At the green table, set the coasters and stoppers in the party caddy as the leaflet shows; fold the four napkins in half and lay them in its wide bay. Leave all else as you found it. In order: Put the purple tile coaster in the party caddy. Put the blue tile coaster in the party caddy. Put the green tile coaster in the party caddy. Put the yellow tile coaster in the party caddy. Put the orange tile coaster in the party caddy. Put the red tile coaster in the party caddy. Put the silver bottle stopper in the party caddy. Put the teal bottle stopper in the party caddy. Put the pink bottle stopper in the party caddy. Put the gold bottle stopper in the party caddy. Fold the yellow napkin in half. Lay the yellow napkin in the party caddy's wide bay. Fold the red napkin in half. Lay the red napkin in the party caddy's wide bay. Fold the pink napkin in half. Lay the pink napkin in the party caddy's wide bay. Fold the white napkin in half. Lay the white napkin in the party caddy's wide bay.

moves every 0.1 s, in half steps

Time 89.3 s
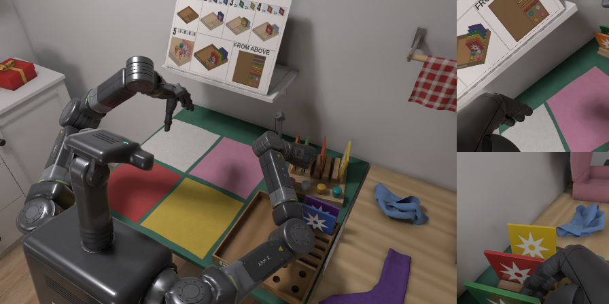C543 R560716480522573564595500468002t515537624i524554625m506554626r490540559l479540554e533702381 L458664468500600500448500414096t515512623i521394624m504394625r487393622l472396602e383661466

Rr500501497l500501498
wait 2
Rr500501499l500501499
R499498497
hold
Rr499501499l500501499
hold
R501498498
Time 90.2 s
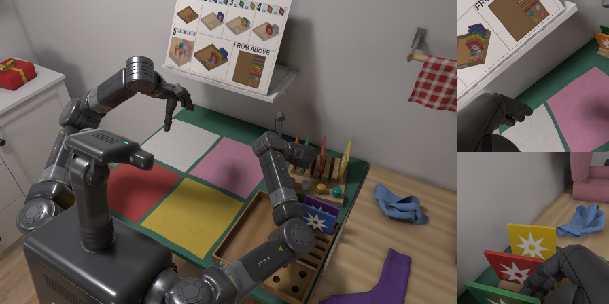C543 R560716480522573564595500468002t515537624i523554625m506555626r490542556l478542551e533702381 L458664468500600500448500414096t515512623i521394624m504394625r487393622l472396602e383661466

hold
hold
hold
R499494497
R499490497
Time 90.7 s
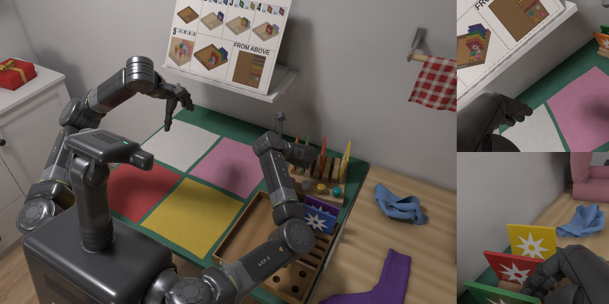C543 R560716480522573564595500468002t515537624i523554625m506554626r490542556l478542551e533702381 L458664468500600500448500414096t515512623i521394624m504394625r487393622l472396602e383661466

R499484497
R499476497
R499468497
R498462495e504478502
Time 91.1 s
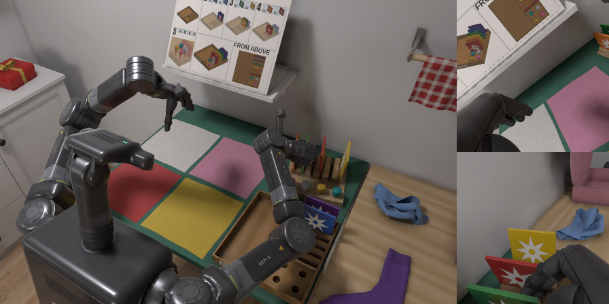C543 R560712480522573564595500468002t515537624i523554625m506554625r490542556l478542551e533701382 L458664468500600500448500414096t515512623i521394624m504394625r487393622l472396602e383661466

R498458490
R496452485
R494448480
R490446475
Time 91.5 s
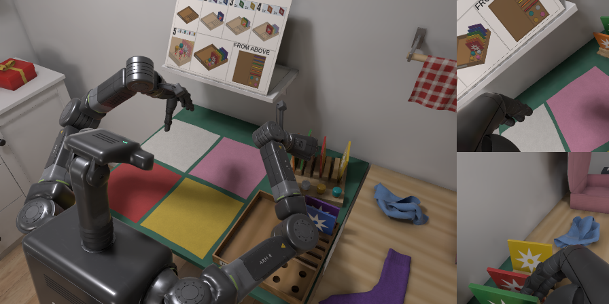C543 R560703477522573564595500468002t515537624i523554625m506554625r490542556l478542551e535696381 L458664468500600500448500414096t515512623i521394624m504394625r487393622l472396602e383661466

R488448468
R486450458
R484448450e519484478
R482450445e521484474
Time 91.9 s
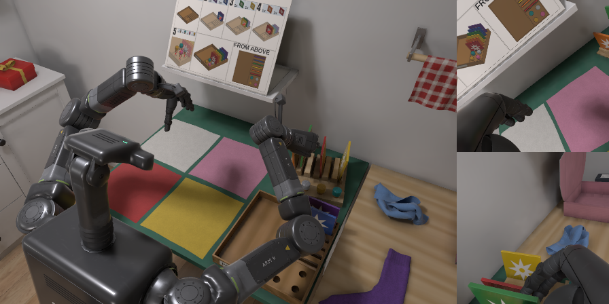C543 R557693469522573564595500468002t515537624i523554625m506553625r490542556l478542551e538693378 L458664468500600500448500414096t515512623i521394624m504394625r487393622l472396602e383661466

R482452441502498501500e523486471
R485460442502492501500
R490466447503488499500
R498478448503482499500
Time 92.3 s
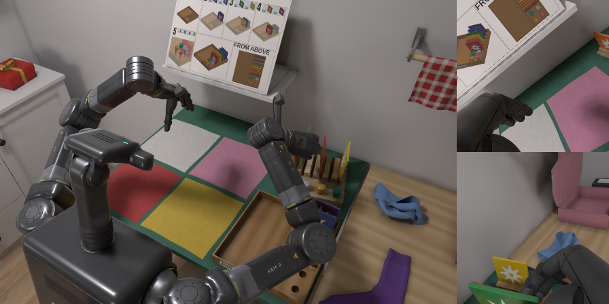C543 R554685458519572566596500472002t515537624i523554625m506553625r490542556l478542551e543692370 L458664468500600500448500414096t515512623i521394624m504394625r487393622l472396602e383661466

R502486448502476501500
R508492446502470501500t500515495i499495498m500492496r500501500
R509492447503468499500
R509494447504468500500
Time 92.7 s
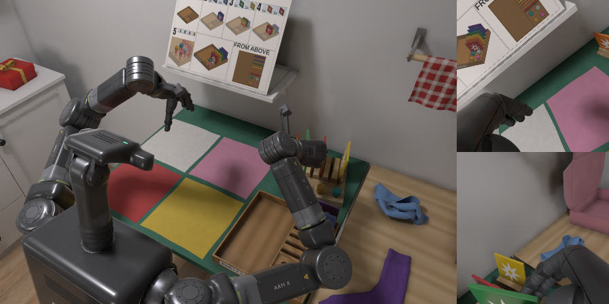C543 R555683447506571570600500492002t515537624i523555625m507553625r490542556l478542551e550695356 L458664468500600500448500414096t515512623i521394624m504394625r487393622l472396602e383661466

R509494449504468500500e522508411
R509496449504468500500
R508494451504468500500
R507496452504468500500
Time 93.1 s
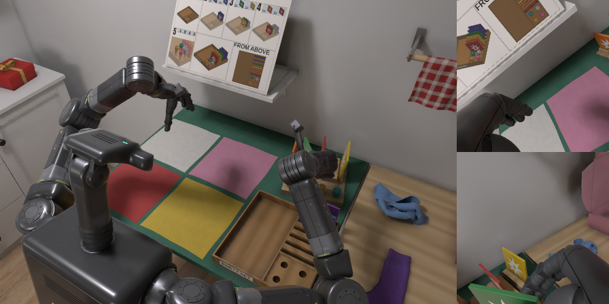C543 R556683437490569571599500515002t515537625i523555625m507553625r490543556l478542551e553696337 L458664468500600500448500414096t515512623i521394624m504394625r487393622l472396602e383661466

R507494452503468499500
R508494451503468499500
R509494449504468500500
R509494449504468500500
